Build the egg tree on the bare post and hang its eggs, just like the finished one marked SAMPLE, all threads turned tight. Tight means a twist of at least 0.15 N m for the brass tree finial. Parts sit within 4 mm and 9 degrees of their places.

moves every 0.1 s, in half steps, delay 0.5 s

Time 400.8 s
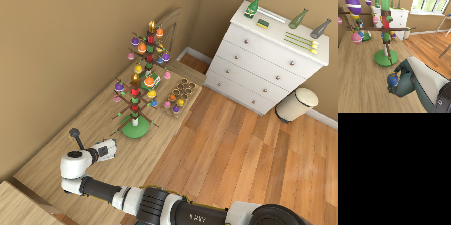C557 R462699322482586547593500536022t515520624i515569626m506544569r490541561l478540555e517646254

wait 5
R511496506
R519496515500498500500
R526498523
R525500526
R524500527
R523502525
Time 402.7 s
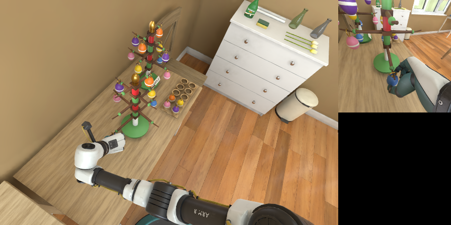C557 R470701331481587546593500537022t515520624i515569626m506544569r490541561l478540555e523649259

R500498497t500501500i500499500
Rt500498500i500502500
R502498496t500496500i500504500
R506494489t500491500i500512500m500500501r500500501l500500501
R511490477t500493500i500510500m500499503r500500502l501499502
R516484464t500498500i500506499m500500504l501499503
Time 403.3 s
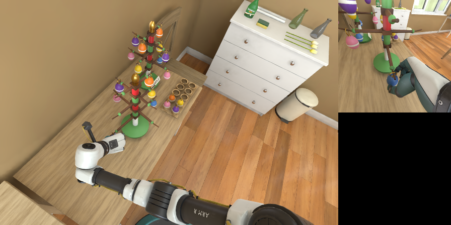C557 R470702331481587547593500537022t515520624i515569626m506544569r490541561l478540555e523649259

R520480456m500500504r500500502l501499503
R522476459501494501500r500500502l500500502
R523478469501488501500r500500502l500500502
R525478486501480499500m500500501r500500502
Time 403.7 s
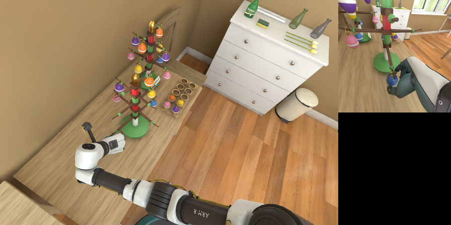C557 R470702330481587546593500537029t515515624i515575626m506544569r490541561l478540555e524649259

R527474500503474500500
R528472507503466500500
R529472506501462501500
R528472502503462503500
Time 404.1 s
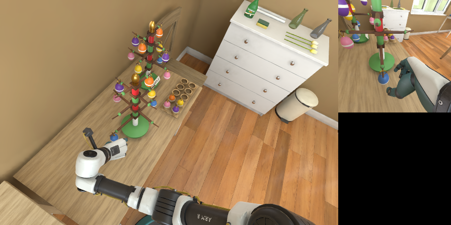C557 R474698322479586546592501539034t515513624i515580625m506544573r490541564l479539558e532655252

R527472500503462503500
R523474496503462503500
R520476490503462503500
R515478481503462503500
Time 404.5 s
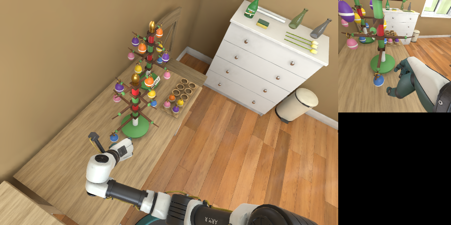C557 R479694322472586543584500554034t515513624i515581625m506544574r490541565l478539559e542659252

R510476475504460504500
R506474468502460506500
R505470463502462506500
R504468462501466504500
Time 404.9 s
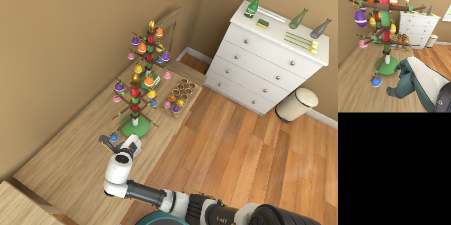C557 R484688321459585534564501577034t515513624i515581625m506544574r490541565l478539559e561661253

R501468462503470503500
R499474472503476503500
R498484480501484501500
hold
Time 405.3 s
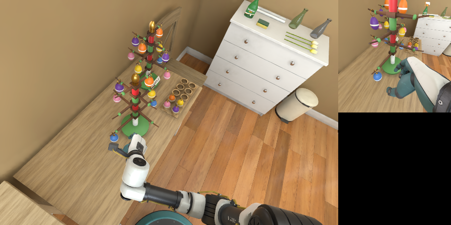C557 R485685317449583524544501590034t515513624i515581625m506544574r490541565l478539559e572661253

R499496496
hold
hold
hold
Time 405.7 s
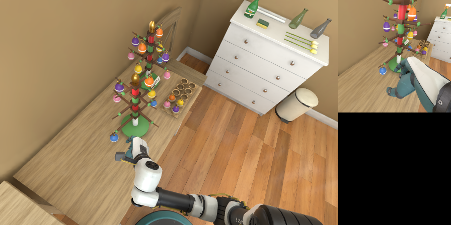C557 R486679309443581514523500597034t515513624i515581625m506544574r490541565l478539559e580660251

R497498497
R496500498
hold
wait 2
R497500497
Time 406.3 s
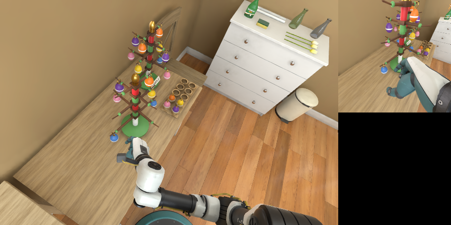C557 R486678308443581512520500598034t515513624i515581625m506544574r490541565l478539559e581660251

R497512497e504512504
R499528499e504528504
R500546497500500500500e505542506
R499552499e505546503
R499548499e504544504
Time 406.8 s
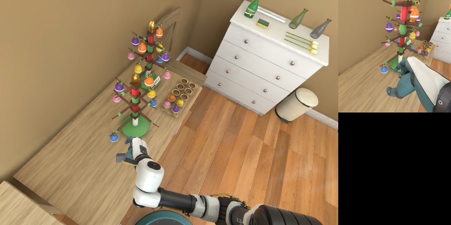C557 R485678308443581512520500598034t515513624i515581625m506544574r490541565l478539559e581660251

R499540499e502542506
R499536499e502542506
R499538499e502542506
R499540499e502542506
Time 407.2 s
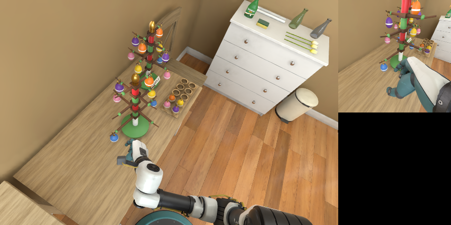C557 R485686308443581512520500598034t515513624i515581625m506544574r490541565l478539559e581665251

R499538499e502542506
R499536499e501542507
R499532499e501542507
R497522497e499538508
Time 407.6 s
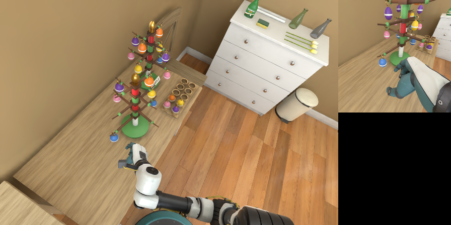C557 R485696308443581512520500598034t515513624i515581625m506544574r490541565l478539559e582676251

Re499522508
hold
hold
hold
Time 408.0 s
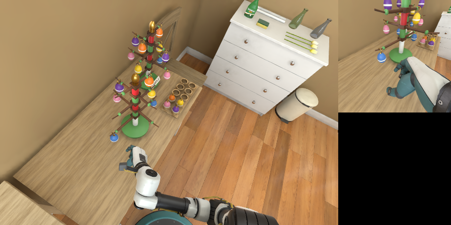C557 R485704308442581512520500598034t515513624i515581625m506544574r490541565l478539559e582682251

hold
hold
B500497494
B499488480
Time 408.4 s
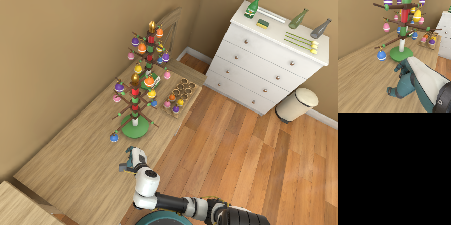C557 R485705308442581512520500598034t515513624i515581625m506544574r490541565l478539559e581688252

B497476462
B495467448
B495462441
B495463442
B496468449
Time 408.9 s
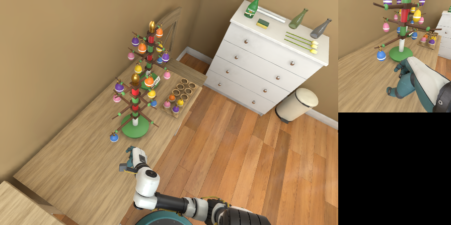C557 R487705309443581513522500598034t515513624i515581625m506544574r490541565l478539559e583688253

B497478464
B498489482
hold
hold
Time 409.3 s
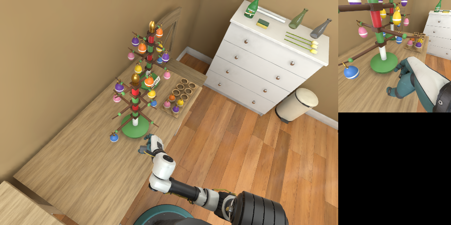C557 R512706333445581521537500593034t515513624i515581625m506544574r490541565l478539559e600687262

hold
hold
hold
hold
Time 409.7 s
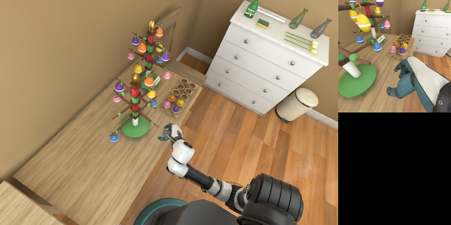C557 R528706344447581526545501589034t515513624i515581625m506544574r490541565l478539559e606688264

hold
hold
R497494511500496500500
R494490527500492500500
